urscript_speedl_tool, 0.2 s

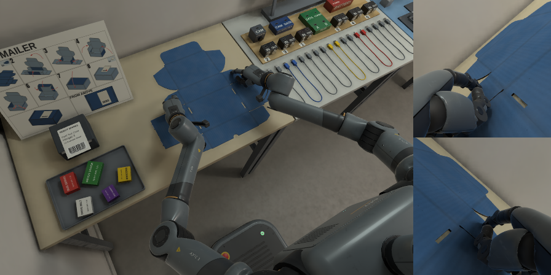R 222 948 699, -17 96 21, -59 -27 76, 0, tips 35 77 94, 30 112 120, 6 40 65, -13 37 59. L -58 948 543, -9 96 26, 34 27 -90, 0, tips 36 -77 95, 30 -111 120, 6 -40 64, -13 -38 60. Base. Camera 1791, 6 90 42, 100 -7 0

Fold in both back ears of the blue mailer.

speedl(in_tool([0.003, -0.004, 0.007, 0.00, 0.00, 0.00]), a=5) # right
rq_move(255) # right
set_thumb([0.000, 0.000, 0.000]) # right
set_index([0.000, -0.006, 0.004]) # right
set_middle([0.000, 0.000, 0.000]) # right
set_ring([0.000, 0.000, 0.000]) # right
speedl(in_tool([0.000, 0.000, 0.000, 0.00, 0.00, 0.00]), a=5) # left
rq_move(255) # left
set_thumb([0.000, 0.000, 0.000]) # left
set_index([0.000, 0.000, 0.000]) # left
set_middle([0.000, 0.000, 0.000]) # left
set_ring([0.000, 0.000, 0.000]) # left
set_base([0.000, 0.000, 0.00])
